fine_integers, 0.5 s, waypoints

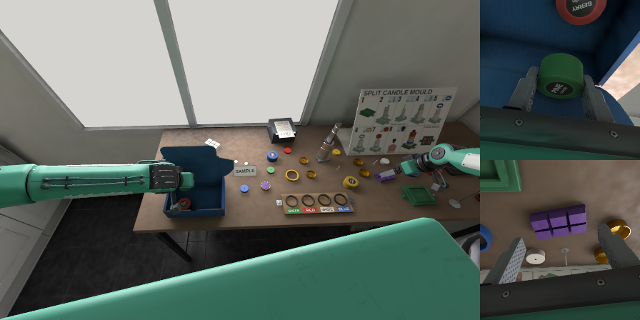R 422 -743 53, 33 1 -94, -2 100 0, 88. L 533 113 95, 46 -8 -89, 18 98 0, 50. Base. Head -12 52. Camera 127 -18 709, 60 -13 -79, -21 -98 0
42207,-74254,5338,-306,28012,108,8790,53276,11275,9522,2370,26495,-592,5003,0,0,0,-2111,9075

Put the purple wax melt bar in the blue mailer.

43424,-74298,1812,-306,28007,94,8790,53939,11215,3412,2364,26493,-587,4222,0,5,-2,-2100,9073
